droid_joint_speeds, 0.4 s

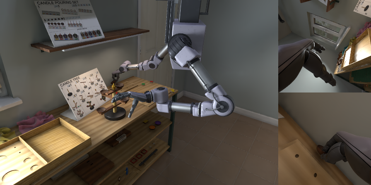R joints 28 23 46 17 -34 1, 603 -544 66, 10 -9 -99, 96 -27 12, 0, tips 14 40 124, 21 52 126, 5 53 124, -11 40 61, -27 38 56. L joints -51 28 135 -74 -40 68, 315 365 309, 59 53 -61, -77 13 -62, 96, tips 15 12 123, 26 -105 124, 5 -106 125, -16 -106 122, -40 -102 103. Torso joints 561. Base. Camera 86 1252 851, 14 -89 -44, -99 -16 1

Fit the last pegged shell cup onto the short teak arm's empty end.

[-0.07, 0.02, 0.16, -0.02, -0.09, 0.07, 1.00, 0.000, 0.000, 0.000, 0.000, 0.000, 0.000, 0.000, 0.000, 0.000, 0.000, 0.003, -0.008, 0.000, 0.003, -0.004, 0.00, 0.00, 0.00, 0.00, 0.00, 0.00, 0.00, 0.000, 0.000, 0.000, 0.000, 0.000, 0.000, 0.000, 0.000, 0.000, 0.000, 0.000, 0.000, 0.000, 0.000, 0.000, 0.000, 0.000, 0.000, 0.000]
